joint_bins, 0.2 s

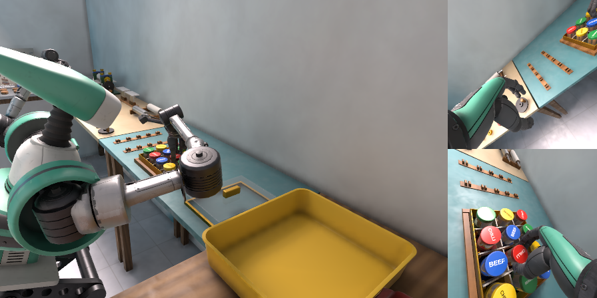R joints 121 17 -85 99 -101 66 -143, 528 127 60, 0 0 -100, 66 75 0, 36, tips 16 20 125, 24 72 125, 6 71 125, -10 43 55, -22 42 51. L joints 135 117 -63 103 99 -103 -11, 313 569 187, -1 0 -100, -100 0 1, 54, tips 15 -12 125, 24 -81 126, 6 -81 125, -10 -40 66, -21 -39 60. Torso joints 78. Base. Camera 81 -819 541, 53 75 -39, 83 -56 4

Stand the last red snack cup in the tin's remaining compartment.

128 128 128 128 128 128 128 55 128 127 128 128 128 128 128 128 128 128 128 128 128 128 128 128 128 128 130 129 128 129 142 128 127 128 128 129 128 128 129 128 128 128 128 128 128 128 128 128 128 128
